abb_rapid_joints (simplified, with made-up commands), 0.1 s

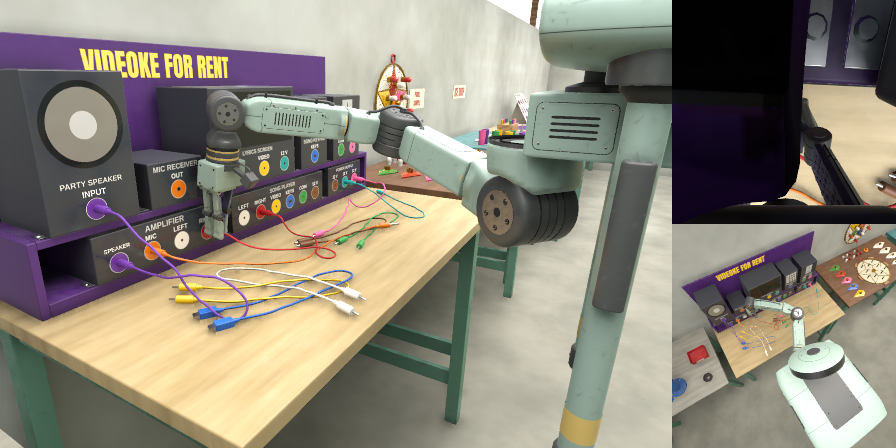R joints 37 102 -83 88 94 -91 50, 813 77 68, 17 0 -99, 4 -100 0, 13. Torso joints 560. Base. Camera 129 733 369, 49 -82 -31, -86 -52 1
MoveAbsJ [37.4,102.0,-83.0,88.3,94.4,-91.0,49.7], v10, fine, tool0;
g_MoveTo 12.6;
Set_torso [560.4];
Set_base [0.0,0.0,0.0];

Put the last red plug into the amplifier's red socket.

MoveAbsJ [37.5,102.1,-82.9,88.5,94.5,-91.1,49.8], v10, fine, tool0;
g_MoveTo 37.8;
Set_base [0.1,0.0,0.0];
